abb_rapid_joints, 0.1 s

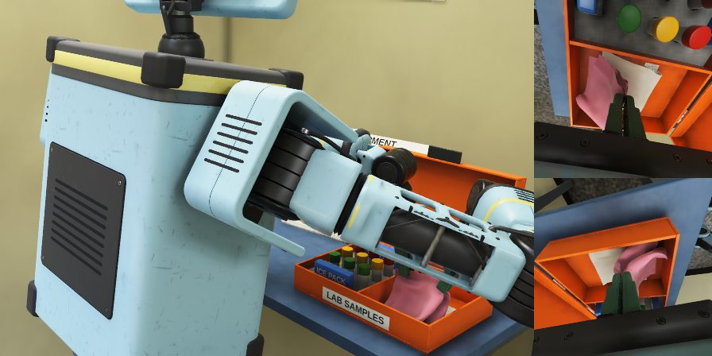R joints 66 51 -66 101 85 -71 -50, 465 -214 108, 8 41 -91, -100 -2 -9, 2. L joints 85 -4 -89 69 74 -76 -15, 465 -121 107, 9 -16 -98, 100 2 9, 4. Torso joints 511. Base. Camera -511 -827 636, 62 73 -28, 76 -65 2
T_ROB_R: MoveAbsJ [66.5,51.3,-65.7,100.6,84.6,-71.4,-49.8], vmax, fine, tool0;
T_ROB_R: g_MoveTo 2.3;
T_ROB_L: MoveAbsJ [85.4,-4.1,-89.1,69.2,73.9,-76.4,-15.1], vmax, fine, tool0;
T_ROB_L: g_MoveTo 4.1;
Set_torso [510.9];
Set_base [0.0,0.0,0.0];

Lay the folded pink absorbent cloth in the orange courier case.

T_ROB_R: MoveAbsJ [66.8,50.0,-65.9,98.2,85.0,-72.0,-50.8], vmax, fine, tool0;
T_ROB_R: g_MoveTo 4.6;
T_ROB_L: MoveAbsJ [85.0,-4.6,-88.7,66.7,74.6,-76.2,-17.2], vmax, fine, tool0;
T_ROB_L: g_MoveTo 2.8;
